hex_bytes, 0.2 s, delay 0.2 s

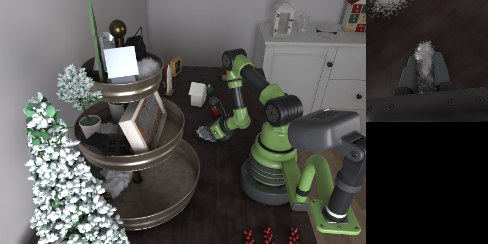R 85 681 923, -62 63 47, 60 0 80, 22. Camera 1468, -1 57 82, 100 1 0

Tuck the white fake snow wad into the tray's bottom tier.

94374E78A8DF866799D1F
